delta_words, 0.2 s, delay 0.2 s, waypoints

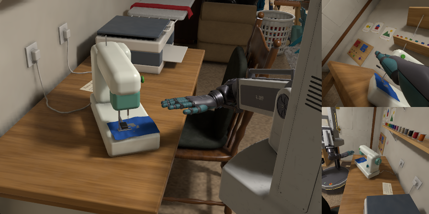R 93 630 1069, -55 76 -35, -71 -64 -28, 27, tips 56 103 75, 27 141 91, 5 149 97, -18 142 92, -40 121 81. Camera 738, 1 47 88, 100 -3 0

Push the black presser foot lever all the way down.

R right 10 up 10 away 30 tipaway 2 cw 4 tipright 2 close 1t501499500i500498501m500500500r500499501l500500500
